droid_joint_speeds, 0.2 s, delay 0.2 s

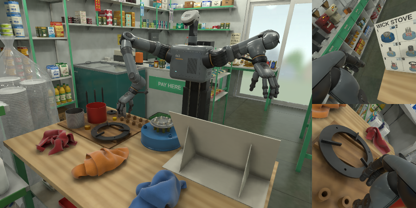R joints 101 62 -122 111 -129 55 -78, 526 -218 88, -2 -12 -99, 96 -27 1, 40, tips 17 18 124, 26 75 125, 6 75 124, -13 40 67. L joints 71 139 -75 116 -91 59 -132, 399 522 332, 0 0 -100, -70 -71 0, 96, tips 17 13 122, 29 -106 123, 6 -107 125, -18 -107 121. Torso joints 684. Camera 1417 636 579, -78 -53 -33, -57 82 2

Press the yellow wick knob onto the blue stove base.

[-0.19, 0.31, -0.01, -0.11, -0.17, -0.21, -0.23, 0.57, 0.000, 0.000, 0.000, 0.000, 0.000, 0.000, 0.000, 0.000, 0.000, 0.000, 0.000, 0.000, 0.01, 0.00, 0.02, -0.01, 0.01, 0.02, -0.01, 0.00, 0.000, 0.000, 0.000, 0.000, 0.000, 0.000, 0.000, 0.000, 0.000, 0.000, 0.000, 0.000, -0.008]
